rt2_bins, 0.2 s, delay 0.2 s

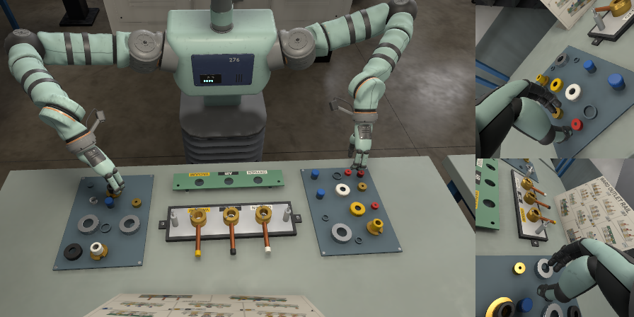R 479 -292 107, 0 1 -100, 75 66 1, 32, tips 12 17 105, 20 62 105, 5 61 105. L 406 358 72, 0 0 -100, -100 1 0, 32, tips 13 -17 104, 20 -62 105, 5 -62 105. Base. Camera 988 -31 771, -65 7 -75, 7 100 2

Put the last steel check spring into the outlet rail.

0 123 106 110 127 128 117 154 128 128 128 128 128 128 128 128 128 128 128 128 128 128 128 151 128 128 128 128 128 128 128 128 128 128 128 128
